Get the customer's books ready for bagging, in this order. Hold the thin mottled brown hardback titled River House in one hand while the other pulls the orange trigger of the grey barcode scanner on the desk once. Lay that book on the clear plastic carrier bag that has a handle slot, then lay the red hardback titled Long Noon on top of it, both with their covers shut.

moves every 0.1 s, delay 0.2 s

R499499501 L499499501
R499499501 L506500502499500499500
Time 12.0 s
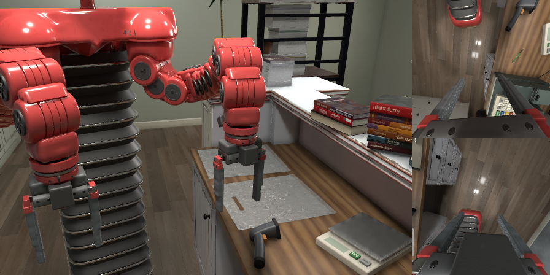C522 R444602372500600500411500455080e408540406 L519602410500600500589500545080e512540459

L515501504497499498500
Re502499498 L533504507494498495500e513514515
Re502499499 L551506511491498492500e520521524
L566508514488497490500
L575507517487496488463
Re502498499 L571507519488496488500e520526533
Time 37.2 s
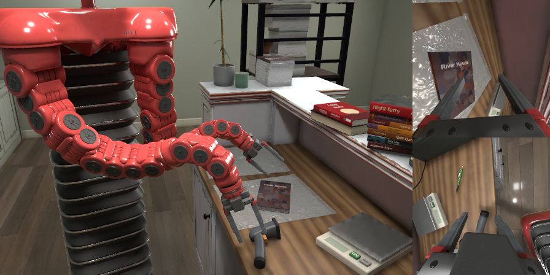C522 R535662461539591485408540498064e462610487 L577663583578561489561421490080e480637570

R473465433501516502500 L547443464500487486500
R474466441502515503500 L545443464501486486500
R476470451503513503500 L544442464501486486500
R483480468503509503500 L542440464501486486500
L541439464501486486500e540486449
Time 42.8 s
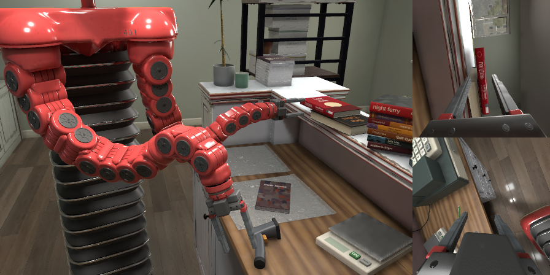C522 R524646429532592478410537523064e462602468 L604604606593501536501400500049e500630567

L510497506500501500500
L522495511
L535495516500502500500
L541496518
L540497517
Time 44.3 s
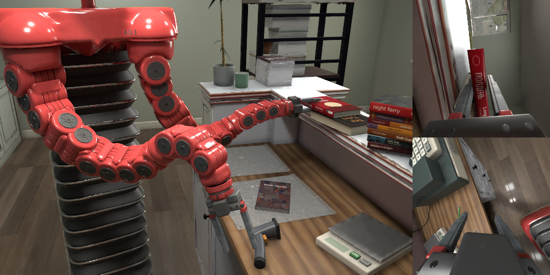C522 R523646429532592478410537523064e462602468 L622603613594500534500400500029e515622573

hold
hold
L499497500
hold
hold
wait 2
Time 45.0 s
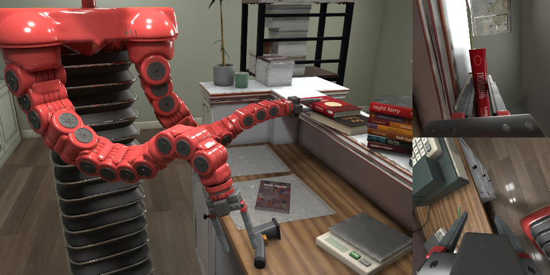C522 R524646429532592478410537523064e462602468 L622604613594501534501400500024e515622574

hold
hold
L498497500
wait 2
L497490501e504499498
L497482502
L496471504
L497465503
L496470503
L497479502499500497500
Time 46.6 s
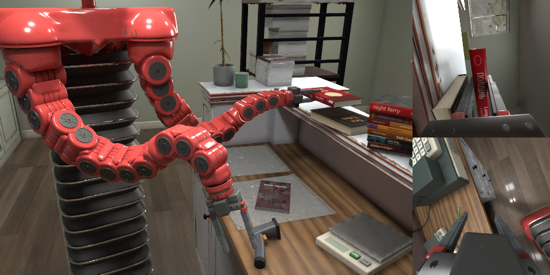C522 R524646429532592478410537523064e462602468 L622594615594500535500400500024e517617575

L479486501501503499500
L462476502502505499500
L447469502502508498500
L435466500503510499500e445493531
L429471497502512500500e440492532
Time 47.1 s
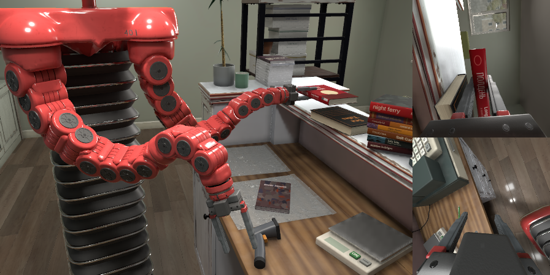C522 R524646429532592478410537523064e462602468 L618591615595501532501400500024e513617578

L426478494502514502500e437493530
L425490490501515505500e436496525
L426506487501517508500e439501519
L429521483501518510500
L439539481500518513500
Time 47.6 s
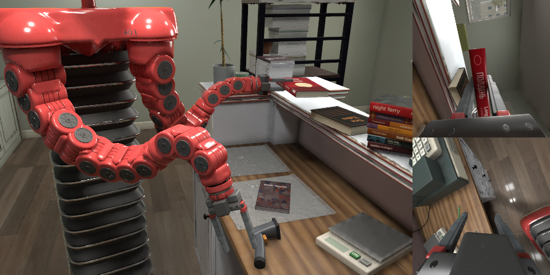C522 R523646429532592478410537523064e462602468 L589582614599504515505400496025e490614590

L450553478500517516500
L467564477500515517500
L481571477501513517500
L493575477500510516500
L500578477500508516500
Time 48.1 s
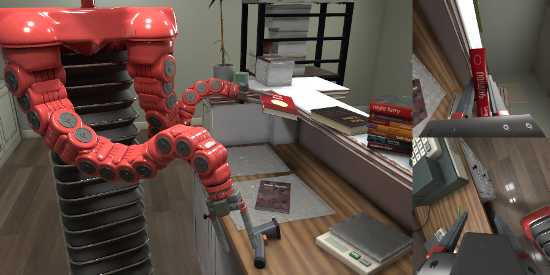C522 R523646429532592478410537523064e462602468 L570598607597522495521403492025e472617593

L505577477500505515500
L507576475499505513500
L507574473499504512500
L506573471498504510500
L504570471498503509500
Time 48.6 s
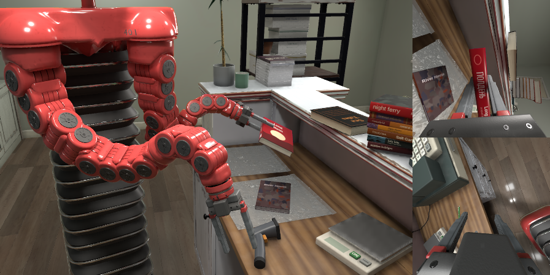C522 R524646429532592478410537523064e462602468 L571630598589543485542410487024e472625587

L502565473498503508500
L501552477498502506500
L500538482498502504500
L499522489
hold
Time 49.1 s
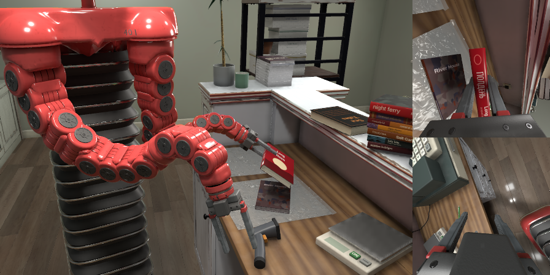C522 R524646429532592478410537523064e462602468 L573656587583553481551415487024e474633579

hold
hold
hold
L498504499
L498512499
L498526498499499500500
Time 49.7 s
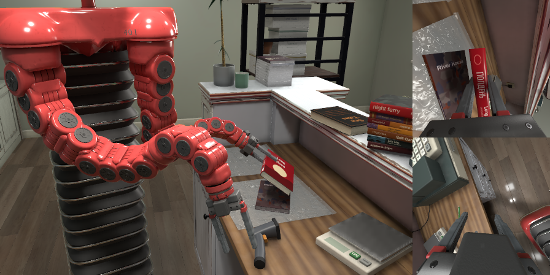C522 R524646429532592478410537523064e462602468 L573661585582554480553416487024e474635577

L497535498
L497535498
L497528498
L497518499
L498509500
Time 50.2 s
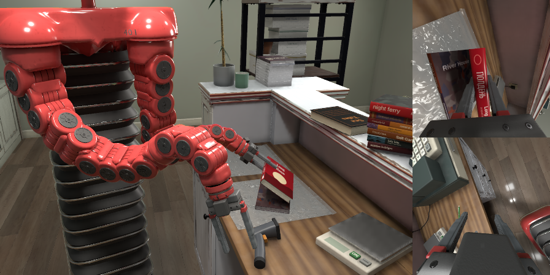C522 R524646429532592478410537523064e462602468 L573669585582554481553416487024e473639574

L498502500
hold
hold
hold
L499499500500500500540
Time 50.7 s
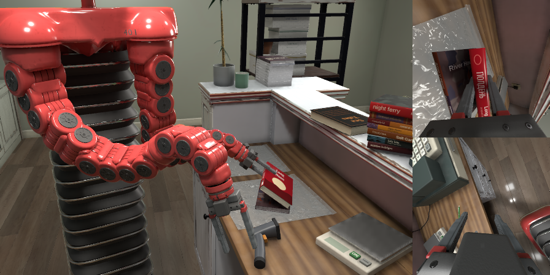C522 R524646429532592478410537523064e462602468 L572675584582554481553416487024e473641573

L499499500500500500540
L499499500500500500540
L499499500500500500540
L499498500500500500532
hold
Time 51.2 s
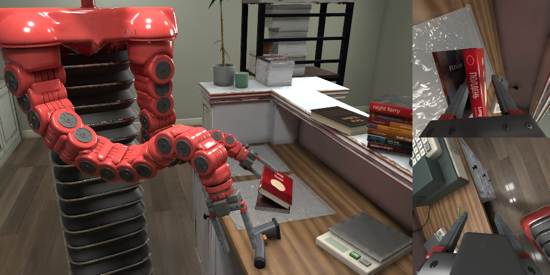C522 R524646429532592478410537523064e462602468 L573676584582554481553416487048e473641572

hold
L498498501
hold
L496500501500500502500
L492503502501500504500
L486508503501500508500
L479512505502500512500
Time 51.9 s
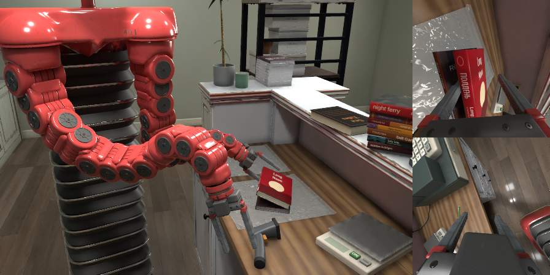C522 R524646429532592478410537523064e462602468 L572676584582555481553416487080e473641573

L475513506502501512500
L473512506502501510500
L473509506
L473504506
L472490507
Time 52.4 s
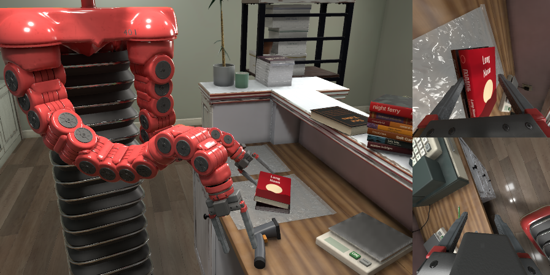C522 R524646429532592478410537523064e462602468 L565681586574565482563424484080e471639575

L470473508
L470458508
L471447507
L476452505
L483462504
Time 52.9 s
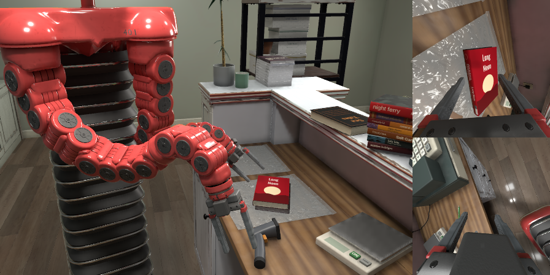C522 R523646429532592478410537523064e462602468 L554674589572567483565426484080e462636576

L489478502
hold
hold
L498497500
hold
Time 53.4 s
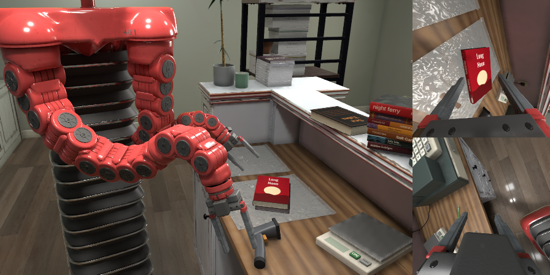C522 R523646429532592478410537523064e462602468 L549663590572567483565426484080e457630579

hold
hold
hold
hold
hold
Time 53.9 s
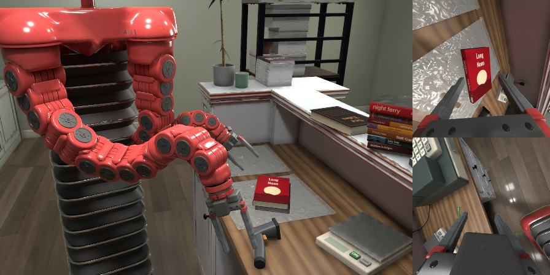C522 R524646429532592478410537523064e462602468 L549662590572567482565425484080e457630579

hold
hold
hold
hold
hold
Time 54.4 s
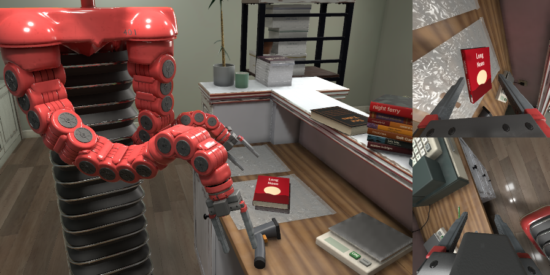C522 R524646429532592478410537523064e462602468 L549662590572567482565425484080e457630579

done
